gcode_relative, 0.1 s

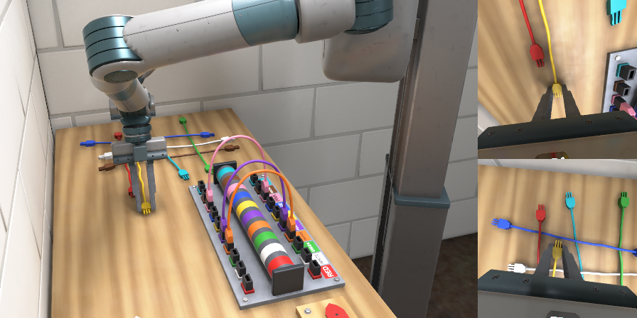R 687 -205 17, 12 -29 -95, -93 -37 0, 24. L 542 140 16, -10 24 -97, -92 -39 0, 23. Base. Camera 137 1168 710, 14 -87 -46, -99 -16 -1

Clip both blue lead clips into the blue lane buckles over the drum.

T1 G91 G1 X0.0 Y0.0 Z0.0 A0.0 B0.0 C0.0 S0.0
T2 G91 G1 X0.0 Y0.0 Z0.0 A0.0 B0.0 C0.0 S0.0
